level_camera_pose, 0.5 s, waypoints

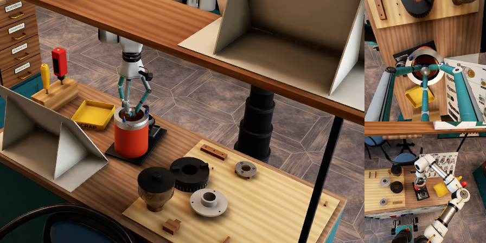R -116 976 1414, 0 100 0, -95 0 -31, 19, tips 0 -16 199, 14 9 199, -13 8 199. Base. Camera 1991, 4 58 81, 100 -6 0
R471744604500600500405500469019t500500500i500500500m500500500 B500500500

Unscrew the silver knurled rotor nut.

R471744604500600500477500403004t500516495i483488493m520488492
